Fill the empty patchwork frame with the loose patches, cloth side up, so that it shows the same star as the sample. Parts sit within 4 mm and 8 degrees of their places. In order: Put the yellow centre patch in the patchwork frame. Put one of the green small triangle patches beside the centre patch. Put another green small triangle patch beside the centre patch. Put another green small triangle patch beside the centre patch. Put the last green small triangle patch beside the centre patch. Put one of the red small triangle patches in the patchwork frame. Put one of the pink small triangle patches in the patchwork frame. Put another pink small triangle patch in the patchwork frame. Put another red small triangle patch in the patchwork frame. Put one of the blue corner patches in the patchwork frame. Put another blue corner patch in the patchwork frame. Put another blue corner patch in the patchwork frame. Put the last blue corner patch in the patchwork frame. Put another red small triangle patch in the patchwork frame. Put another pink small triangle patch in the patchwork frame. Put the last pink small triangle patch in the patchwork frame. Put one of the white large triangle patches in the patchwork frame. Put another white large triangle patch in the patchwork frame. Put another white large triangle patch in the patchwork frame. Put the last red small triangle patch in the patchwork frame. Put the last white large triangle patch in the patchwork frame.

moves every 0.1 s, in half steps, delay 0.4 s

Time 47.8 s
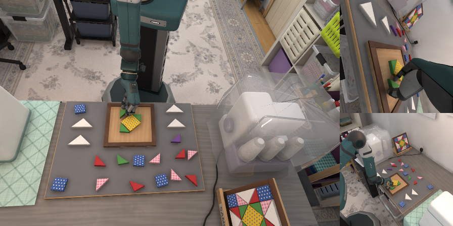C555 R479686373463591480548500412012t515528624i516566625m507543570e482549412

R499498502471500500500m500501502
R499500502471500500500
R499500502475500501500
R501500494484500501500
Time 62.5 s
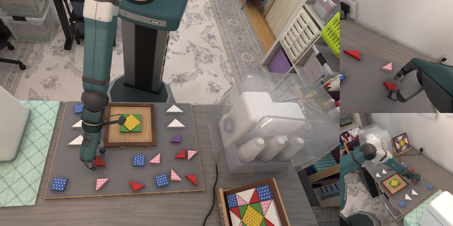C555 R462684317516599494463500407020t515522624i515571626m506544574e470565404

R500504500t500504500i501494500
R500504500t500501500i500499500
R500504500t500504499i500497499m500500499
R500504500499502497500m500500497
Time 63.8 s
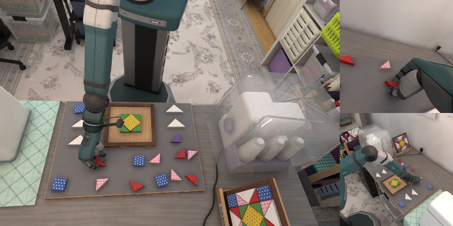C555 R462688317526595484447500415009t515529625i516562626m506544569e469569403

R513460510500498500500
R536468530500494500500
R561478553500490500500
R581488572500486500500
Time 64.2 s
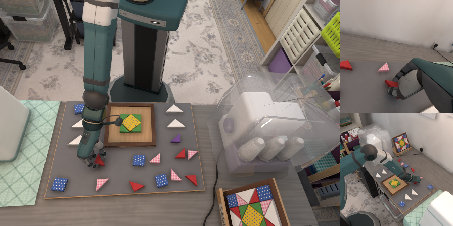C555 R462685317529594480443500418009t515529625i516562626m506544569e469566404

R592498581502484501500
R598504584502482501500
R599504585500480500500
R594506577500480500500
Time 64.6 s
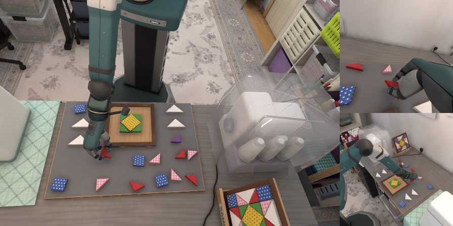C555 R469678324529594481447500416009t515529625i516562626m506544569e473556408

R581512567503482499500
R560522546503488499500
R538526527501492498500
R520520514
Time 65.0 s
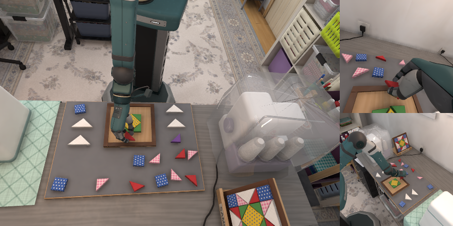C555 R486677339531594485456499410009t515529625i516562626m506544569e482549412

hold
hold
hold
R498502499
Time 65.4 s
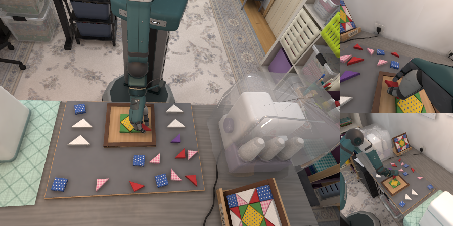C555 R501680352532594488467500406009t515529625i516562626m506544569e488548412

R496504500500502500500
R496508500
R498512499
R501512498
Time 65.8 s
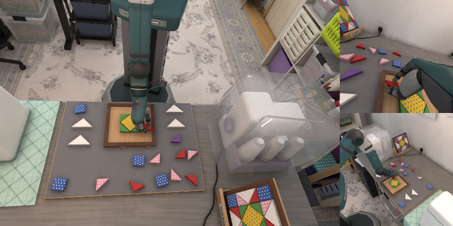C555 R502681353532594489467500406009t515529625i516562626m506544569e489549412

R500512500
R496510503
R494506504
R496508505
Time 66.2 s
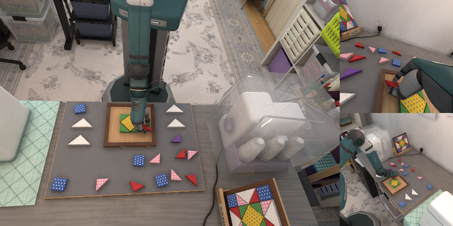C555 R502683353533594489466500406009t515529625i516562626m506544569e489550411

R499512502
R500512500
hold
hold
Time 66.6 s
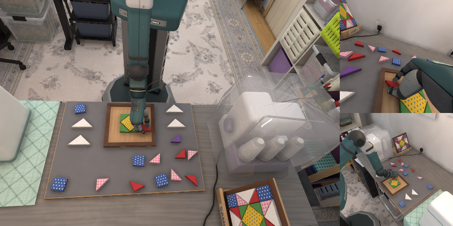C555 R501684353532594488466500406009t515529625i516562626m506544569e489551410

hold
Rt501502499i500497499
Rt500499500i500499500
Rt500498500i500502500
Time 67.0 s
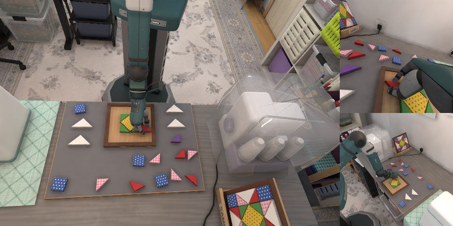C555 R501686353532594488466500406009t516529625i516562626m506544569e489553409

Rt500496500i500505500
hold
Rt500499500i500504500m500500501
Rm500500502
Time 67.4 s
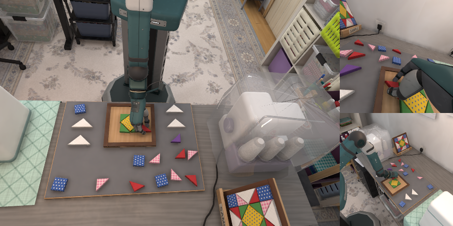C555 R501686353532594488466500406010t516528625i516562626m506544569e489553409

Ri499500500m500500502
Rt499501500m500500502
Rm500500502
Rm500500502
Rm500500502
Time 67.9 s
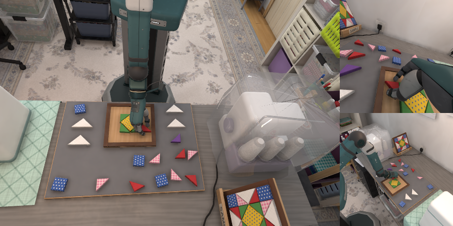C555 R501686353532594488466500406016t516525625i516568626m506544570e489553409

Rm500500502
R500492500t500496500i500504500
R500474500
R498464495501498503500
R492468485501494507500
R479478464504486515500
R467488438508476526500
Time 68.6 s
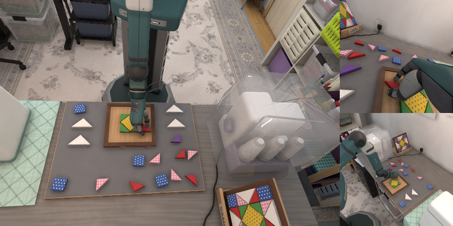C555 R501685353532594488466500406016t515525625i515568626m506544574e488552410

R456496420509468533500
R449500407506462538500
R443500400503456541500
R440500401498454541500
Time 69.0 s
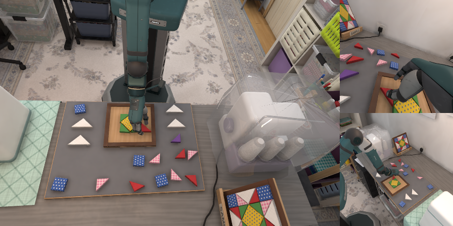C555 R499678349527596491471499404020t515522625i515571626m506544574e487547413

R440502403494454541500
R440502403491454542500
R445508410489456541500
R453520422486460540500
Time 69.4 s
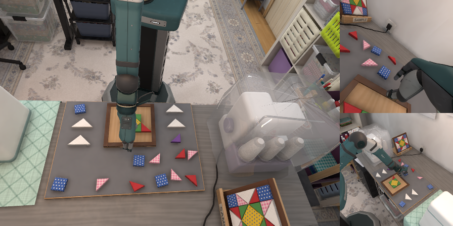C555 R489678333505600500494500400021t515522625i515571626m506544574e483553409

R465530444485470531500
R479536466489482519500
R490530484493492510500
R495518496496496505500
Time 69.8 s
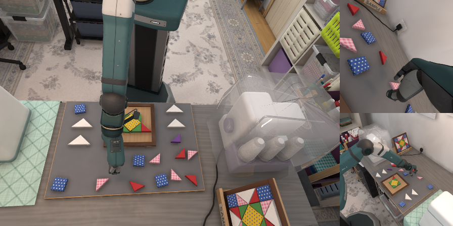C555 R474678310472596491532501405021t515522625i515571626m506544574e479565403

hold
hold
hold
R502516501501502498500t500507500i500493500
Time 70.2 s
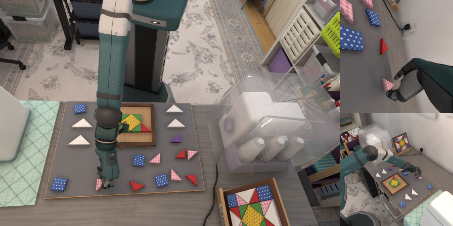C555 R468683301460589480546501411021t515522625i515571626m506544574e477575400

R502528501
R500524500t500506500i500493500
R500512500t500505500i500492500
Rt500505500i500493500
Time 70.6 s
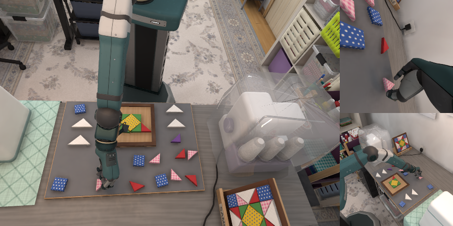C555 R468684301459589478547500412021t515522625i515571626m506544574e477576400

Rt501502499i501495498
Rt501504498i501495497m500500498
R498504499501502498500i501495498m500500497
R496502498506514487500i501496499m500500497
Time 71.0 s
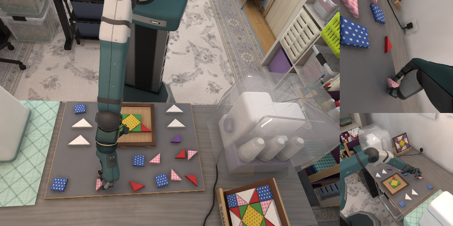C555 R468688301459589479546500411010t515529625i515564626m506544574e477579399

R497500496510528474500t501504499m500500497
R495500496510536469500
R495500496509534471500
R496502498506522483500
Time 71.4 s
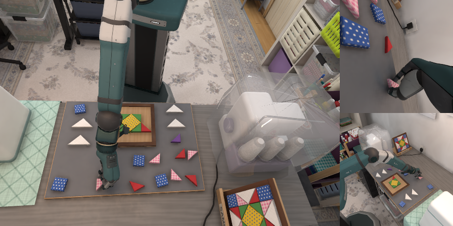C555 R468688301459589479546500411009t515529624i515562625m506544573e477579399

R498500499
R500486500
R502468501
R504460506
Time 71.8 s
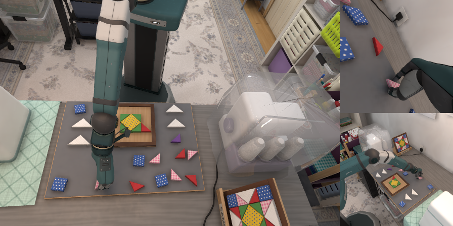C555 R468688301473596492527499404009t515529624i516562626m506544570e476581399

R508462515
R519468540500498500500
R533476566500496500500
R543486591500494500500
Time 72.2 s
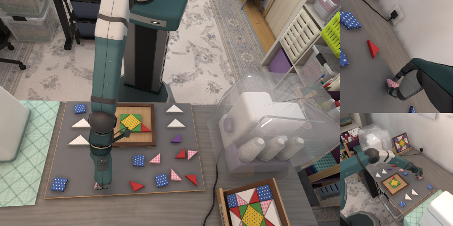C555 R468685301478597495521500402009t515529624i516562626m506544570e476578399

R550498605502492501500
R552502611503492499500
R554504612503492499500
R555504612503490499500
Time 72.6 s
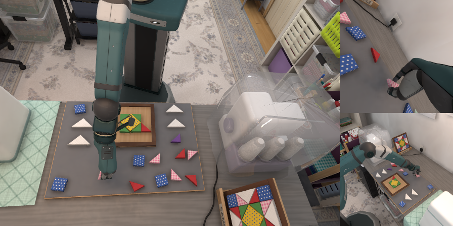C555 R472678309478597494523499403009t515529624i516562626m506544570e478565403

R555504612502488501500
R555502612502488501500
R554504612503488499500
R550508601503488499500
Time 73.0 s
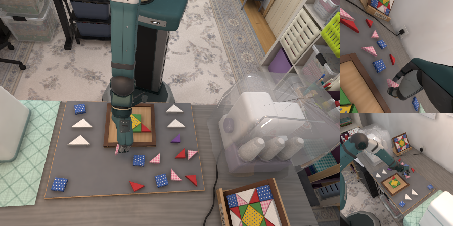C555 R483677332479597493528499404009t515529624i516562626m506544570e482551410

R543514587500488500500
R533522562500490500500
R521526536
R510518516503498499500
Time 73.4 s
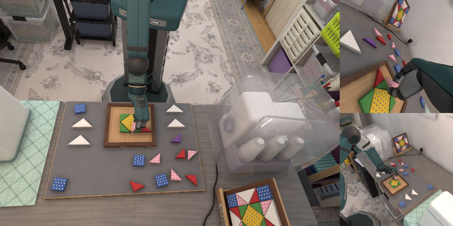C555 R494677356479597491537500407009t515529624i516562626m506544570e488543416

R504510506
hold
hold
R501506498499498502500
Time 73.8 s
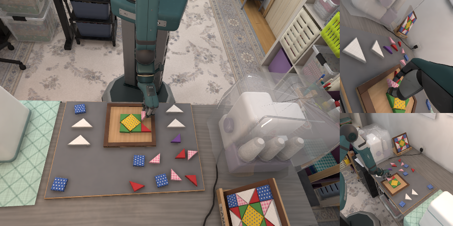C555 R501680369480597490543499410009t515529624i516562626m506544570e493543417

R501510498498496504500
R499514497498496504500
R498514499498496504500
R497510496
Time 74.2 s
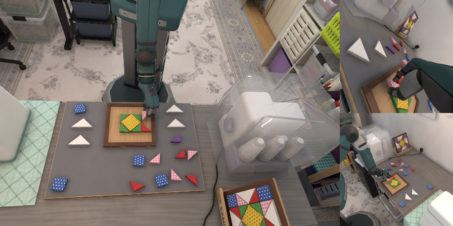C555 R501681370480598491543500410009t515529624i516562626m506544570e493543417

R496506494
R497508496
R498512499
R499510502
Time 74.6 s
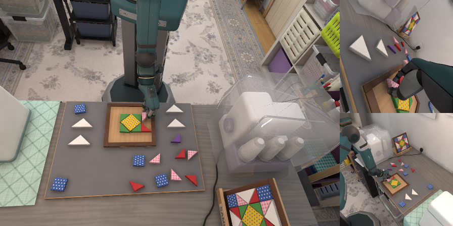C555 R501683370478597489546500411009t515529624i516562626m506544570e494545415

R499506502
hold
hold
Rt501503499i500497499m500500499
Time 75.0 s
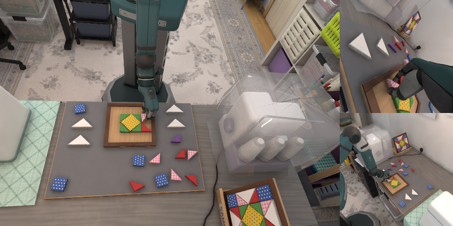C555 R501685369478597489546500411009t515529624i516562626m506544570e493547414

Rt500501500i500499500
Rt500499500i500501500m500500501
Rt500497500i500503500m500500501
Rt500496500i500504500
Rt500497500
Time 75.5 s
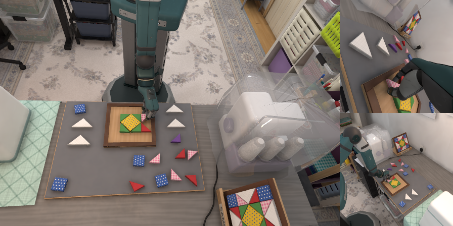C555 R501685369478597489546500411009t515529624i516562625m507544569e493547414

Rt500500501i500503500m500500502
Rt500501500
Ri499501500m500500502
Rm500500502
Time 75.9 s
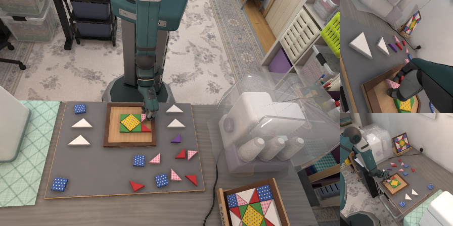C555 R501685369478597489546500411015t515525624i516566626m507544570e493547414

hold
Rm500500502
hold
R500498500t500496500i500503500
R498484499
R499468497
R503466488
R508474473501502498500
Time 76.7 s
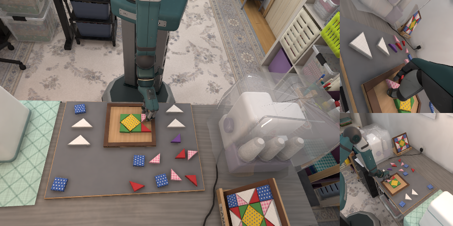C555 R501685369478597489546500411015t515526624i515568626m507544574e493547414

R512486446502504496500
R519494423503506495500
R525498405503508493500
R528500394503508493500
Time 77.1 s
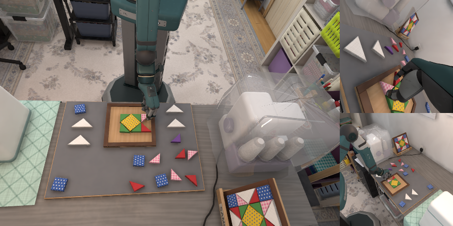C555 R501680368478597489546500411020t515522624i515571626m507544574e493542417

R529500388502508492500
R529502388501508494500
R527512400501506494500
R523522418501506494500
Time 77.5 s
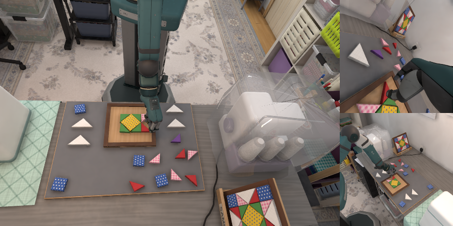C555 R506677350482598492542500409020t515522624i515571626m507544574e494544416

R515532445
R507534470499502497500
R502522490
R501510498
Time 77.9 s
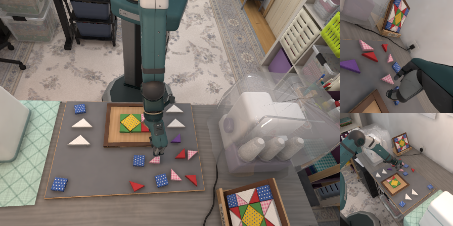C555 R511678330485599495537501407020t515522624i515571626m507544574e495555409

hold
hold
R500516500t500506500i500494500
R499528502499498502500
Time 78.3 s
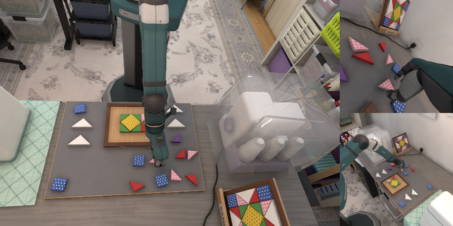C555 R513684322487599496535500406020t515522624i515571626m507544574e496563405

R500524500t500505500i500493500
R500512500t500504500i501493500
Rt500504500i501493500
Rt499500500i500497499
